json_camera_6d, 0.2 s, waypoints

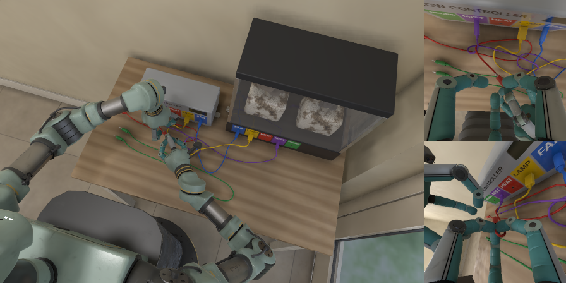R -163 -12 1080, -42 -70 57, 7 60 79, 1, tips 0 -8 133, 8 4 133, -7 4 133. L -182 -50 1065, 1 35 94, 95 -30 10, 28, tips 0 22 132, 18 -11 133, -19 -11 132. Base. Camera 1101, 4 -37 -93
{"right": {"position": [-0.163, -0.012, 1.080], "rotation": [0.904, -0.374, 0.206, 0.069, 0.603, 0.794], "gripper": 0.001, "thumb": [0.000, -0.008, 0.133], "index": [0.008, 0.004, 0.133], "middle": [-0.007, 0.004, 0.133]}, "left": {"position": [-0.182, -0.050, 1.065], "rotation": [-0.321, -0.886, 0.336, 0.947, -0.303, 0.104], "gripper": 0.028, "thumb": [0.000, 0.022, 0.132], "index": [0.018, -0.011, 0.133], "middle": [-0.019, -0.011, 0.132]}, "base": [0.000, 0.000, 0.000]}

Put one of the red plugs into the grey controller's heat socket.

{"right": {"position": [-0.163, -0.012, 1.080], "rotation": [0.905, -0.371, 0.206, 0.067, 0.603, 0.795], "gripper": 0.000, "thumb": [0.000, 0.003, 0.125], "index": [-0.007, -0.003, 0.121], "middle": [0.007, -0.004, 0.121]}, "left": {"position": [-0.183, -0.051, 1.063], "rotation": [-0.327, -0.884, 0.334, 0.945, -0.308, 0.110], "gripper": 0.028, "thumb": [0.000, 0.021, 0.132], "index": [0.019, -0.011, 0.133], "middle": [-0.019, -0.011, 0.132]}, "base": [0.000, 0.000, 0.000]}
